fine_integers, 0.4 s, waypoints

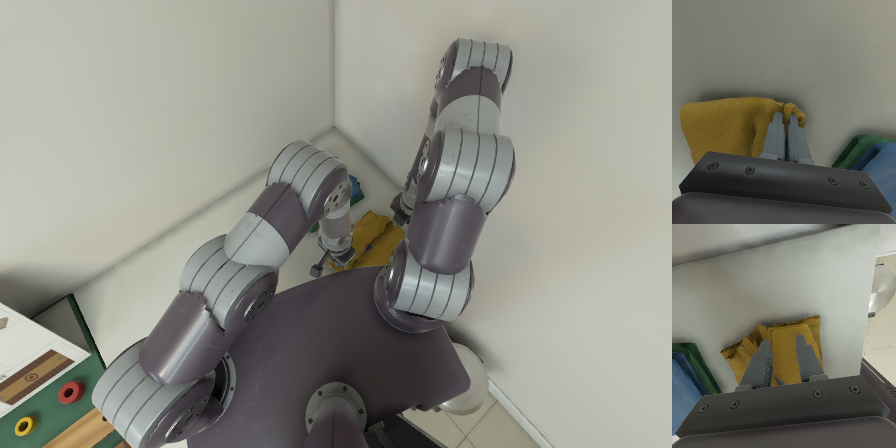R 274 -344 68, -2 0 -100, -95 -31 1, 35. L 263 -133 33, 1 -1 -100, 92 40 0, 8. Base. Camera -1 -26 873, 40 -16 -90, -37 -93 0
27420,-34359,6805,25365,-18425,-228,3451,26258,-13302,3252,17178,26134,-77,750,0,0,0

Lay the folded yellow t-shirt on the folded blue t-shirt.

27253,-34584,5887,25363,-18431,-229,3451,26271,-13280,3225,17185,26137,-78,742,12,-6,-3
